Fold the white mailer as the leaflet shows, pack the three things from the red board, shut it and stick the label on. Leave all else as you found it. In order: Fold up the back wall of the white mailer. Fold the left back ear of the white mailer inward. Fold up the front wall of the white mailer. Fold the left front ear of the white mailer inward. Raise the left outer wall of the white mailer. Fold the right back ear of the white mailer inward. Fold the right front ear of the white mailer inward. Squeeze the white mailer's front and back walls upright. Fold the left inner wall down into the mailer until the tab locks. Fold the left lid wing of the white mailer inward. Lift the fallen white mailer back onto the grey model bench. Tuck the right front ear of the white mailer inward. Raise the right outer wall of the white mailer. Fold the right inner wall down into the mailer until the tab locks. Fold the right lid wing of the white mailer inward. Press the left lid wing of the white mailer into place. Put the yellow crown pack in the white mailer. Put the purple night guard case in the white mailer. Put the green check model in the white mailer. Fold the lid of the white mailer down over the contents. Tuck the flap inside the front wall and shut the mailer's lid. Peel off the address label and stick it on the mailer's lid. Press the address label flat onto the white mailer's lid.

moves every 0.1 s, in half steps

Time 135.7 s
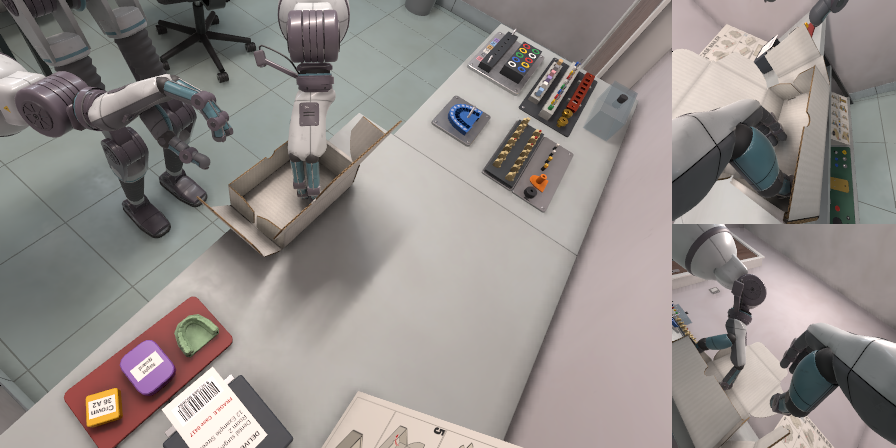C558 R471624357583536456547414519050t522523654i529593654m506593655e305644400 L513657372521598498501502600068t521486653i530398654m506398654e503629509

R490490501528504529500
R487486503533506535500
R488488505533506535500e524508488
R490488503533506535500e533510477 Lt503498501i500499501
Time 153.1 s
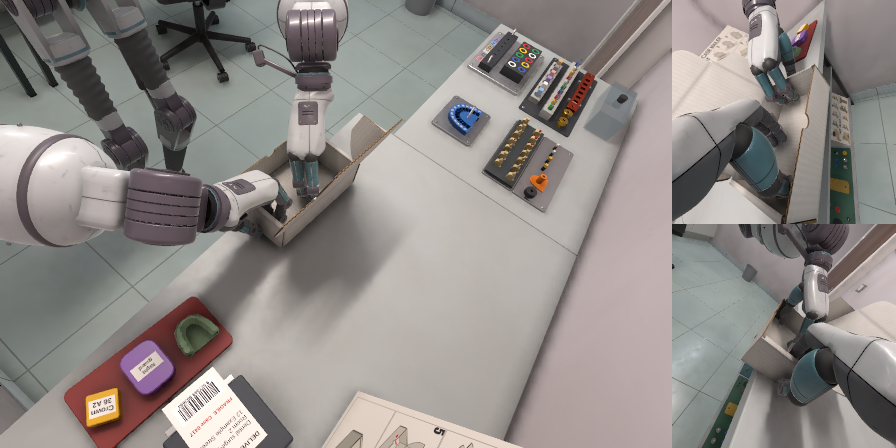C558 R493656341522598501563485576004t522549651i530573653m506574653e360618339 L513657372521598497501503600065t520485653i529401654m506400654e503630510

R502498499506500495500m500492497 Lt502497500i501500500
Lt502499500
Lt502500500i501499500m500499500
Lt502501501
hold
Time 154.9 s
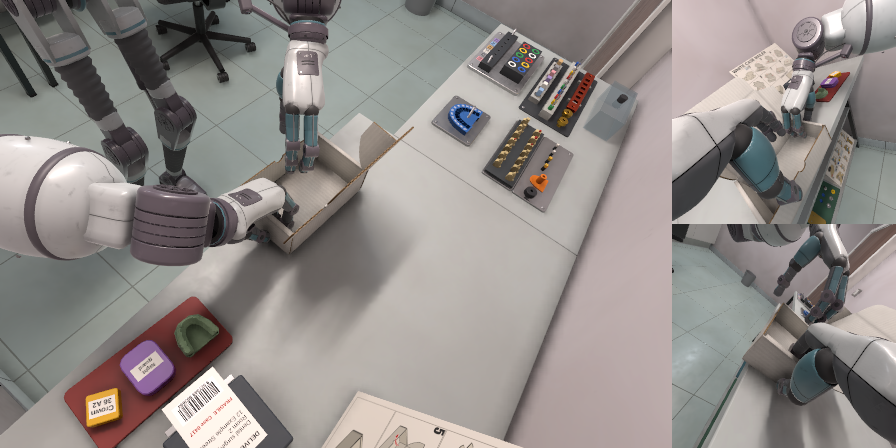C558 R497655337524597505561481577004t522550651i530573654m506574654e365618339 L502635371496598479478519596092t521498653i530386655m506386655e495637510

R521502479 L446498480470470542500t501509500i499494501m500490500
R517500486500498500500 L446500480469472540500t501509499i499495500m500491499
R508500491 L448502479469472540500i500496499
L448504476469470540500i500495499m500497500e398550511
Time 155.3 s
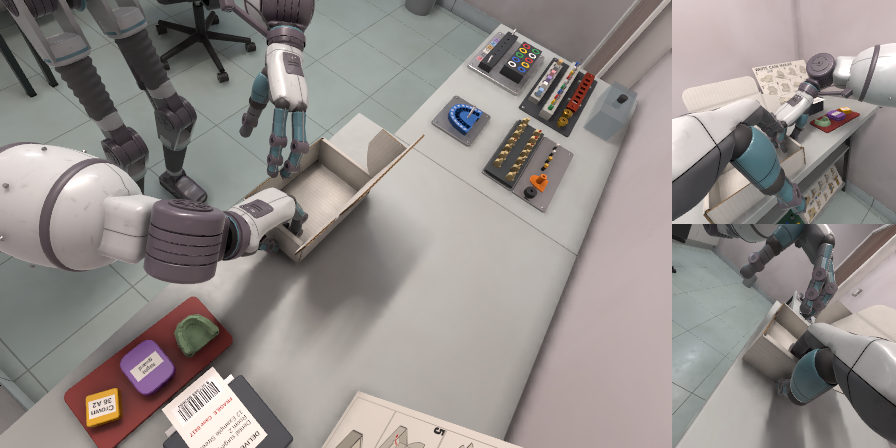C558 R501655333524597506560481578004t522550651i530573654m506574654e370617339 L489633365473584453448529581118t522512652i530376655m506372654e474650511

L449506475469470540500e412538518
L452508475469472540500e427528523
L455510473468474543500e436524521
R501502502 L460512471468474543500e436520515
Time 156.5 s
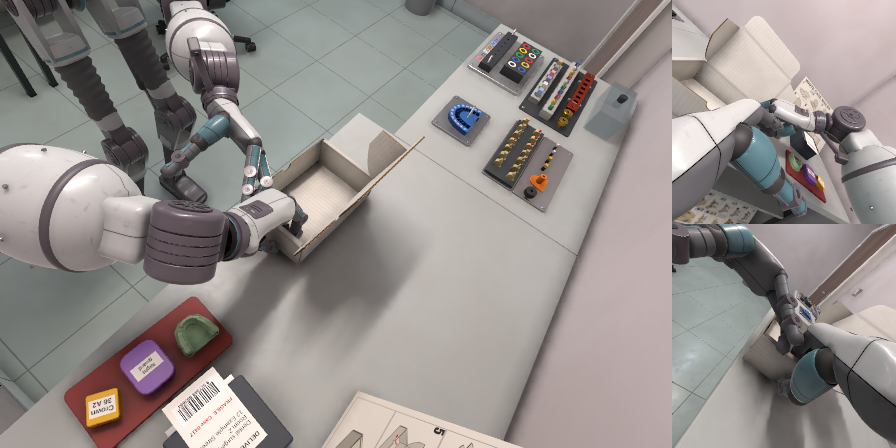C558 R501656333524597505560481578004t522550651i530573654m506574654e370617339 L472637346466517407406500534119t522512652i530372654m506371654e425662507

hold
hold
L499500498
L499500498
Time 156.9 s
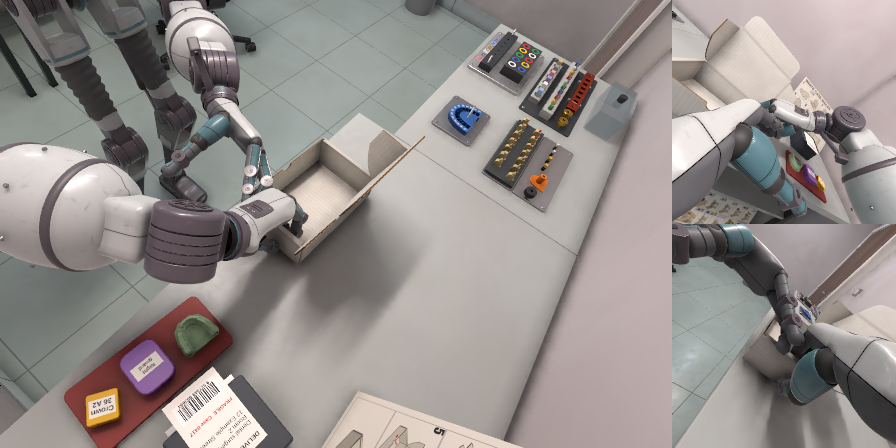C558 R501655333524597505560481578004t522550651i530573654m506574654e370617339 L472637346466517407406500534119t522512652i530372654m506371654e425662507

L499500498
hold
Rt502517493m500490495
hold
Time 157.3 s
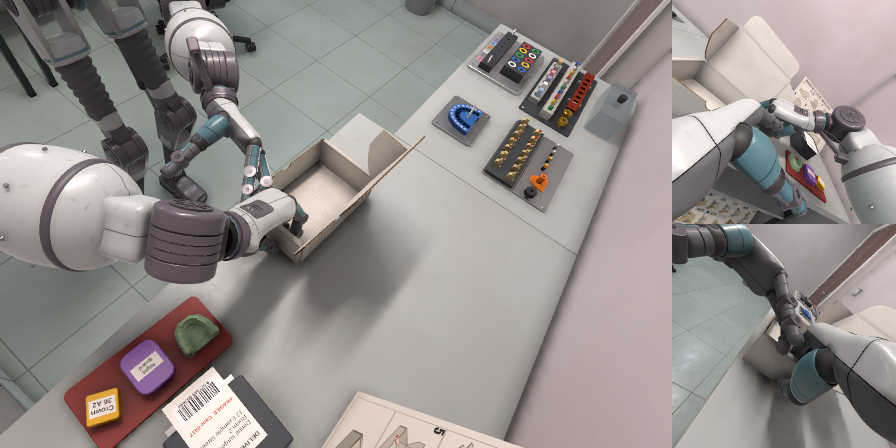C558 R501655333524597505560481578004t522549651i530573654m506574653e370617339 L471637346466517407406500534119t522512652i530372654m506371654e425662507

L500504500
L504518502500504500500
L507532505500508500500
L507536505
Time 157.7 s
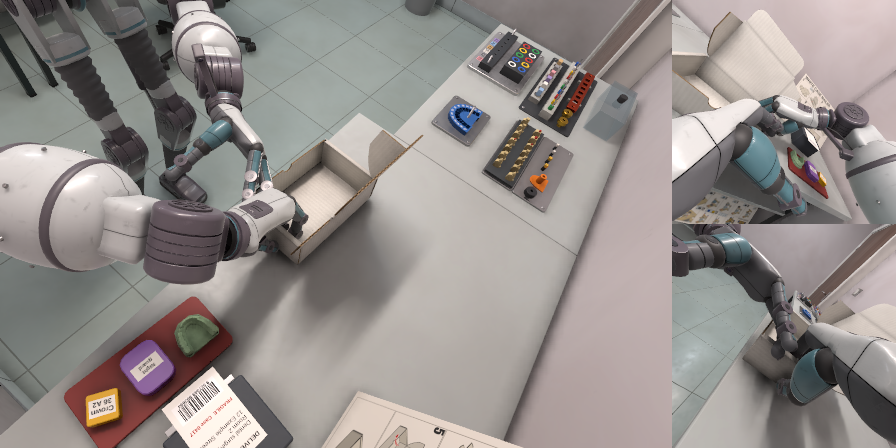C558 R501656333524597505560481578004t522549651i529573654m505573653e370617339 L472640346463517409407501537119t522512652i530372654m508372655e429662509

L503536503m499500500
L498538501
Rt501516494i500489495m501492496 L500540500m495499500
Rt501511497i500491497m501493497 L500540500m492499500
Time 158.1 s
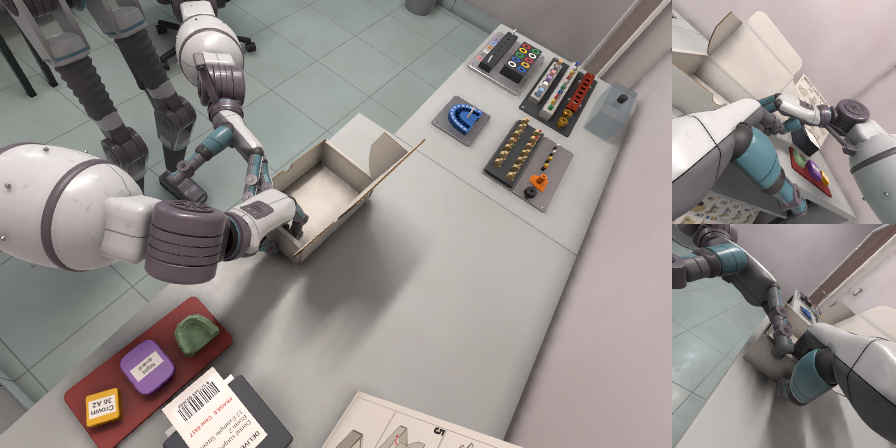C558 R501656333524597505560481578004t522549651i530573654m506574653e371617339 L472644346464517408407505537119t522512652i531372654m516371654e431662511

Rt501507498i500494498m501495498 L500538500m490500500
Rt500502499i500498499m500499499 L502534499m487500500
Rt500501499i500501500m499500500 Li499501500m485502501
Rt501500499m499501500 Lm484502501
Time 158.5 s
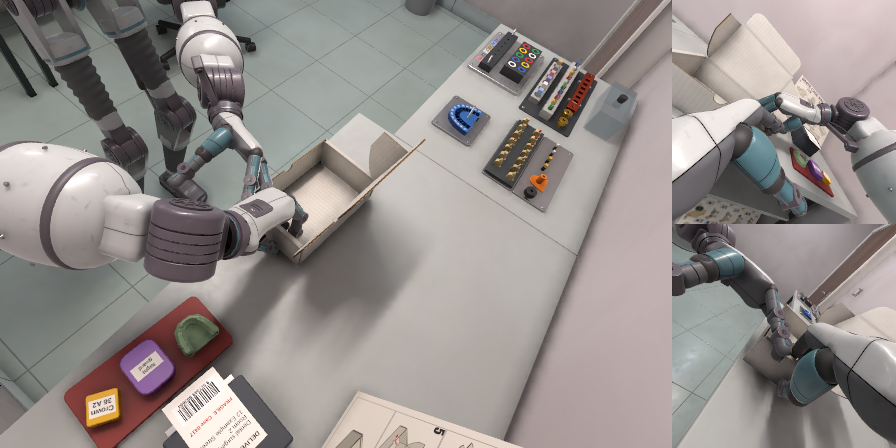C558 R501656333524597505560481578007t521547652i530574654m505574654e370617339 L472645346464517408408508537119t522512652i532372654m516370653e431662512

Rt501501500 Lm482503501
R503496497497500503500t501501500 Lm481504501
R506496498492500507500t500499500i500502500m500502500 Lm481505501
R506494498491500508500t500493500i500506500m500506500 L503528497i499495498m481506501
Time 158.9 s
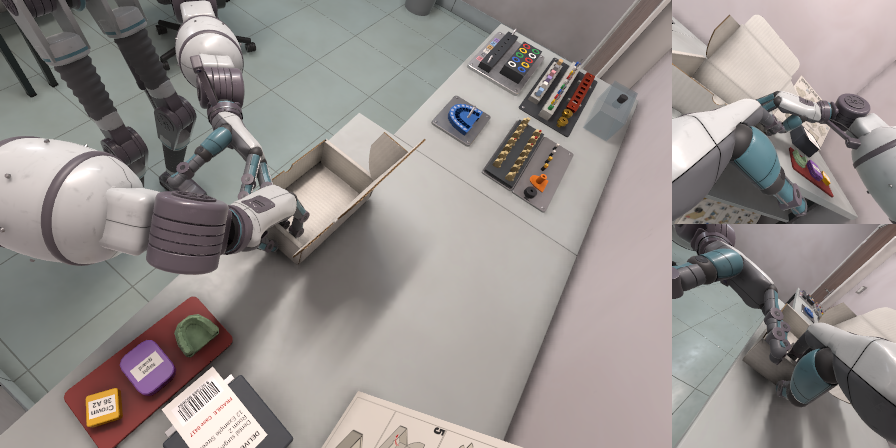C558 R501655334521598502560486579010t521546652i530576654m505576654e371616339 L472644346465517408408509537119t522512652i531377656m513369654e431662512

R506496498491502508500t500495500i500503500m501502500 L503526497m481506501
R506496498489502509500t500493501i500504500m501504500 L503524497m481507501
R507488499488502510500t500491501i500506500m500506500 L503524497m481507501
R508466501485502513500t500492501i500505500m500505500
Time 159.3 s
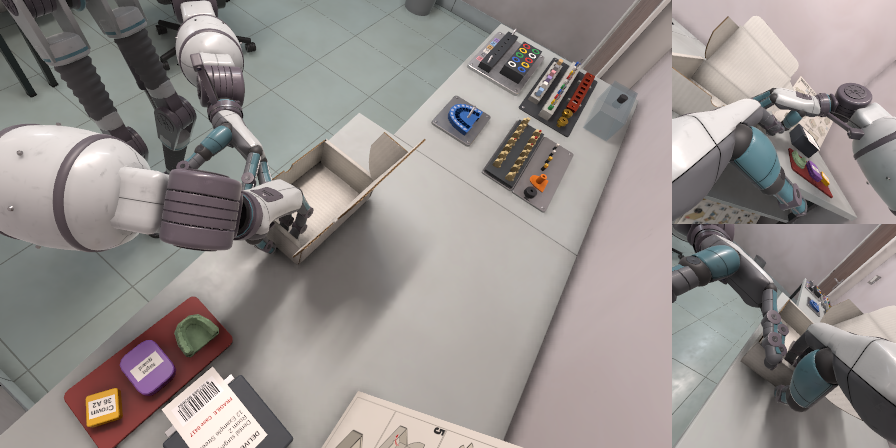C558 R501652334514599493562496578027t521536653i530583654m506583654e373614337 L472643346464517408408509537118t522512652i530377656m509371654e432662511

R507446499483502514500 Lm481508500
R506434498489500509500t500497500 Lm481508500
R499436493501502502500t500499500m500499500 Lm481508500
R482442479522516495500t500502500m500500501
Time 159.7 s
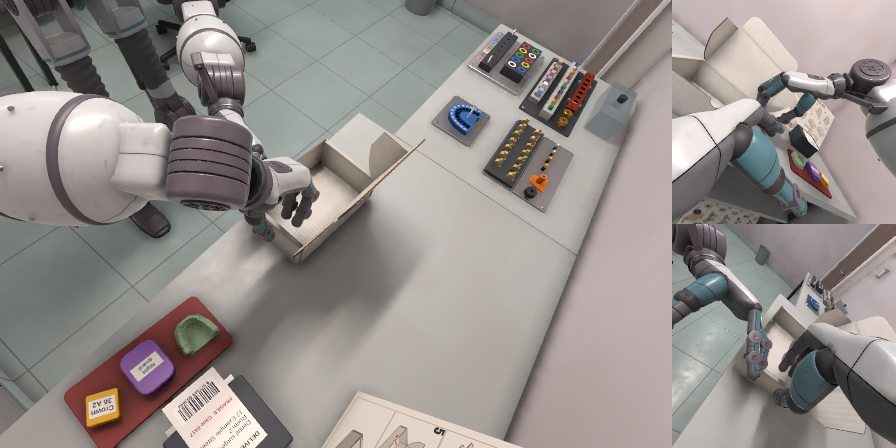C558 R501639333510599489564502577031t521533653i530584654m506584654e376608333 L472643346464517408408509538118t522512652i530377656m506372654e432662511

R465448462538532489500t501506500i500498500m500499500e440498491
R455458451545538488500t500499500i500501500m500501500 Lm482507500
R456468448546538489500t500502500i500498500m500498500
R461480446545538491500t500497500i500499500m500499500
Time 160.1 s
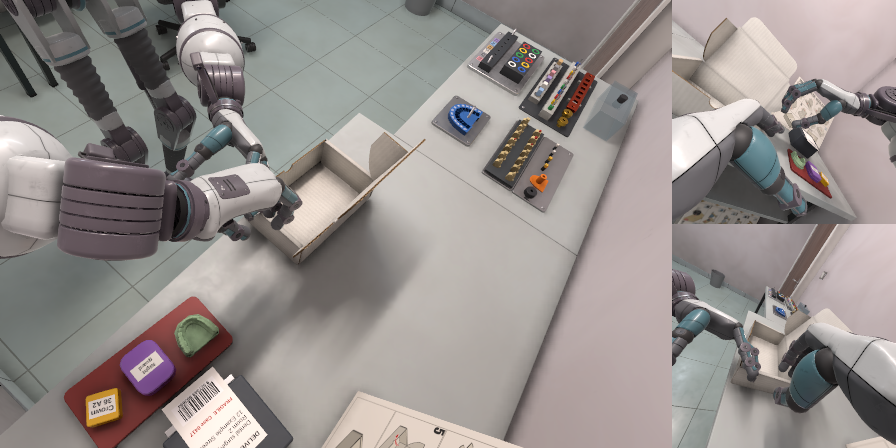C558 R492630326518597516581476554028t521535653i530583654m506583654e362608332 L472642346464517408408510538118t522512652i530377656m505371654e432662511

R470488444544538493500
R479496442543538498500m500501500
R492504441543538500500
R507510441544538505500
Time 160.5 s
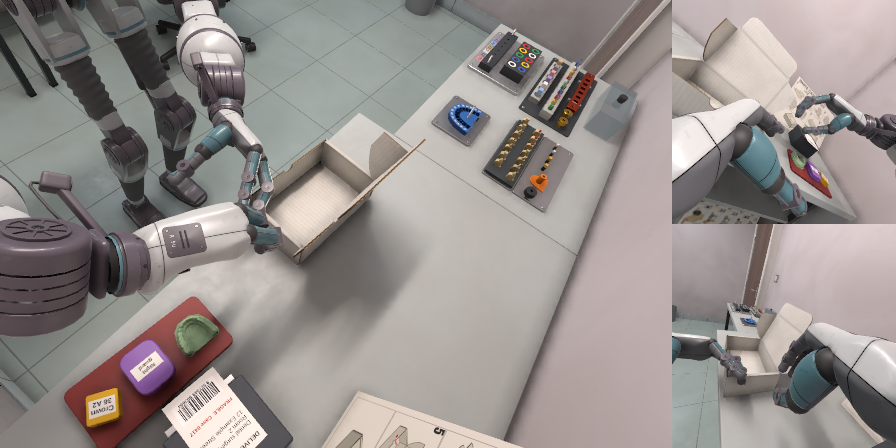C558 R488628315527588539591463520030t521533653i530583654m506584654e354612335 L472642346464517408408510538118t522512652i530377656m505371655e433662511

R523514444543536508500
R535518449543536510500 Lm484508499
R546522452543536513500
R558524460541534514500
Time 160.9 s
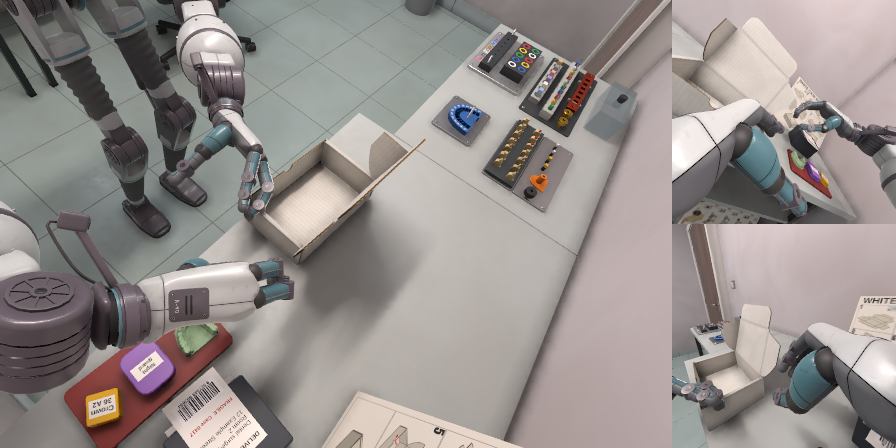C558 R496630306532575558594471485030t521533653i530583654m506584654e360614336 L472642346464517408408510538118t522512652i530377656m505372654e432662511

R569524470540532516500 Lm484507500
R575526477541532517500e554498501
R572524483537530516500
R545518491522518510500
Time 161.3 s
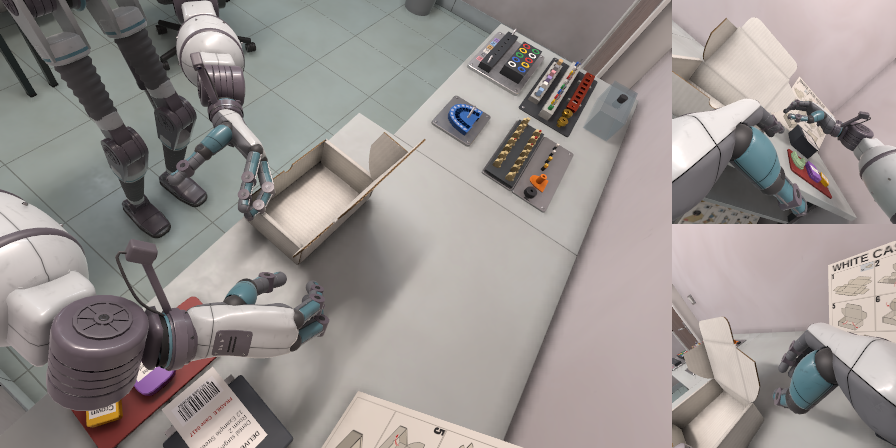C558 R510634303538560570591489460030t521533653i530583654m506584654e371614337 L472642346464517408408510538118t522512652i530377656m505372654e432662511

R517508496 Lm484507501
R505504496
hold
R506506500 L502534499m485507500
